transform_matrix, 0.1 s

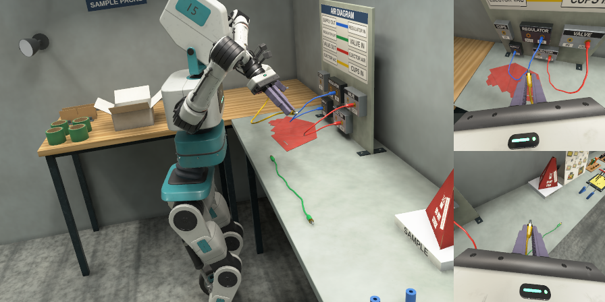R 403 -175 281, 59 -41 -70, -57 -82 0, 13. L 390 170 268, 59 41 -69, 58 -82 0, 13. Base. Camera 341 -1689 795, -11 91 -39, 99 7 -12
right matrix: 0.575 -0.571 0.585 0.403 -0.398 -0.821 -0.410 -0.175 0.715 0.003 -0.700 0.281; gripper: 0.013
left matrix: 0.564 0.576 0.592 0.390 0.401 -0.818 0.413 0.170 0.722 0.005 -0.692 0.268; gripper: 0.013
base: 0.000 0.000 0.000

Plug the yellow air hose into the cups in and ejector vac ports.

right matrix: 0.575 -0.571 0.586 0.402 -0.399 -0.821 -0.408 -0.176 0.714 0.001 -0.700 0.281; gripper: 0.000
left matrix: 0.564 0.576 0.592 0.390 0.401 -0.817 0.414 0.169 0.722 0.004 -0.692 0.268; gripper: 0.000
base: 0.000 0.000 0.037
